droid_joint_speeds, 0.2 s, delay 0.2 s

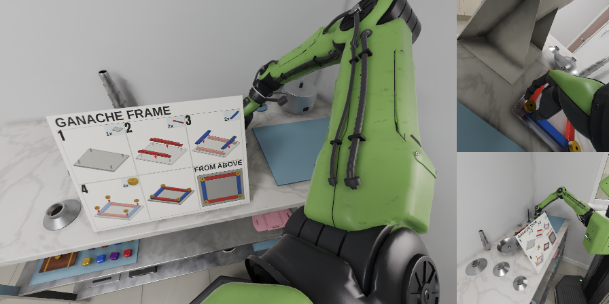R joints -45 127 83 52 71, 480 -391 39, 0 0 -100, 34 94 0, 7, tips -2 31 124, 32 61 125, 7 45 69, -10 41 62. Torso joints 599. Base. Head -38 48. Camera 112 -49 492, 53 -41 -74, -62 -79 0

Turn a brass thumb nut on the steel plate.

[0.00, 0.00, 0.00, 0.00, 0.00, 0.82, 0.022, 0.016, -0.002, -0.021, -0.015, -0.001, 0.000, 0.000, 0.000, 0.000, 0.000, 0.000, 0.000, 0.000, 0.000, 0.00, 0.00, 0.00]
